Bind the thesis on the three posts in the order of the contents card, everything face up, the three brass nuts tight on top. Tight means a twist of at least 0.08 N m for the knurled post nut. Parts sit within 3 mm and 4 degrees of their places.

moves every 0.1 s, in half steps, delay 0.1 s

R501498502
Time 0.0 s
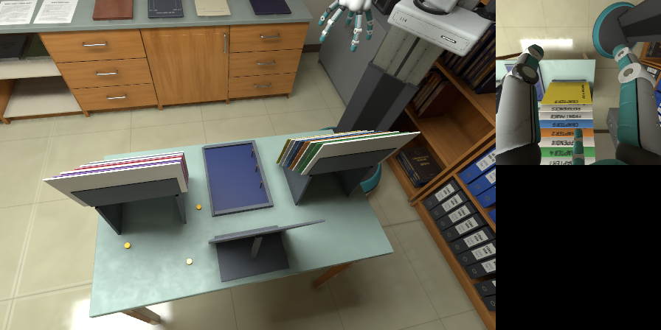C555 R593624478500600500574500432158t500410647i585472647m553573647r447573647l415472647e670510521

Ri502499499l498499499
Ri510497495l490497495
Ri519494489l481494489
Ri518494489l482494489
Ri516495489l484495489
Ri512496491l488496491
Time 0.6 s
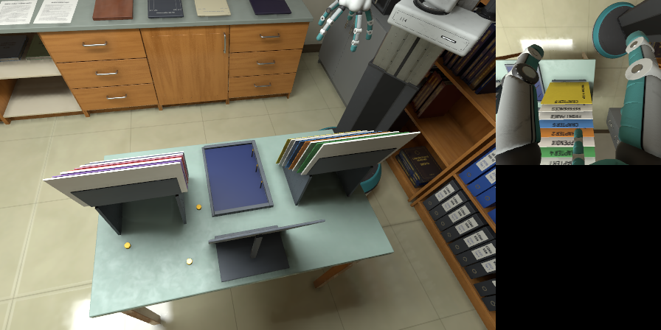C555 R593624478500600500574500432158t500410647i605466635m553573647r447573647l395466635e670510521

hold
hold
R505498503500502500500
R518494496500514500500t500504500m498497500r502497500
R537486490500530500500t500507500m496494500r504494500
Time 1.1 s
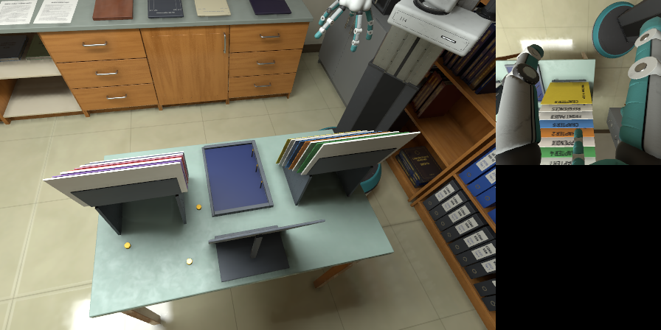C555 R594624477500600500571500429158t500411647i613463629m552572647r448572647l387463629e671509521

R560480483500550500500t500510500m494492500r506492500
R575476480498564501500t500510500m494492500r506492500
R584476481498570501500t500509500m494492500r506492500
R585478485500572500500t500507500m494492500r506492500
R585480489499572498500t500505500m494491500r506491500
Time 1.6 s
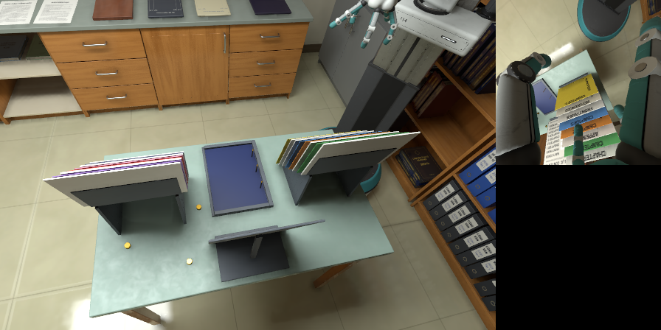C555 R612619472499600500527500404133t500425647i613463629m544560647r456560647l387463629e682507525

R582482494499572498500t500505500m494491500r506491500
R580486499499570498500t500506500m494491500r506491500
R577490502499568498500t500507500m493491500r507491500
R561492505499554498500t500508500m493491500r507491500
R540494506499538498500t500508500m493491500r507491500
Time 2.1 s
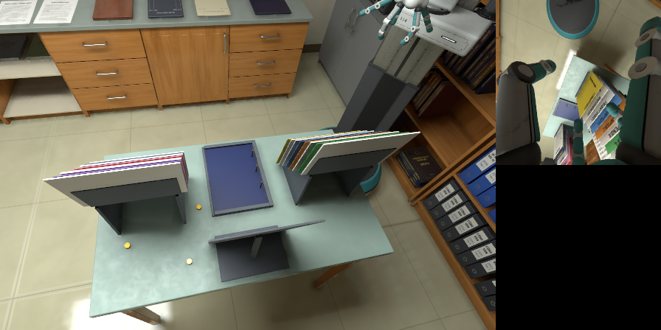C555 R635615471499600500460500408102t500436647i613463629m533546647r467546647l387463629e697505537

R518498505499520498500t500508500m493491500r507491500
Rt500508500m493491500r507491500
R498500501t500509500m493490500r507490500
Rt500510500m493490500r507490500
Rt500510500m493490500r507490500
